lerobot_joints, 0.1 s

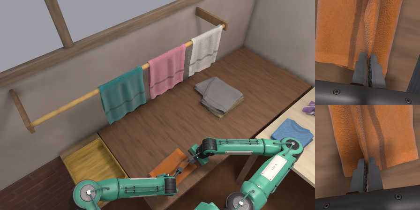R joints 86 90 -91 138 83 -64 -46, 416 -335 57, 30 26 -92, 95 5 32, 4. L joints 113 -4 -111 117 75 -59 38, 400 -148 53, 32 -22 -92, -95 -5 -32, 4. Torso joints 465. Base. Camera 34 140 1258, 53 -37 -76, -61 -79 -4
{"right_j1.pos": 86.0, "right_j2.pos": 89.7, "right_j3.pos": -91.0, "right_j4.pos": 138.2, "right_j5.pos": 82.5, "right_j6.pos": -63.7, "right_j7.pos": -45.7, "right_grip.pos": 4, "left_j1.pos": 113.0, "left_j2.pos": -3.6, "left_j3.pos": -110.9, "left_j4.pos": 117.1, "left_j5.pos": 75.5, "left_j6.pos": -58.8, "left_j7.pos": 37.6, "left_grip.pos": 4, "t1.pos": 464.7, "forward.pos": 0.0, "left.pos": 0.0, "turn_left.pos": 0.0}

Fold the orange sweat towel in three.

{"right_j1.pos": 85.5, "right_j2.pos": 89.9, "right_j3.pos": -91.4, "right_j4.pos": 138.3, "right_j5.pos": 82.5, "right_j6.pos": -63.8, "right_j7.pos": -45.9, "right_grip.pos": 3, "left_j1.pos": 112.7, "left_j2.pos": -3.7, "left_j3.pos": -111.2, "left_j4.pos": 117.1, "left_j5.pos": 76.0, "left_j6.pos": -58.4, "left_j7.pos": 37.8, "left_grip.pos": 4, "t1.pos": 464.3, "forward.pos": 0.0, "left.pos": 0.0, "turn_left.pos": 0.0}
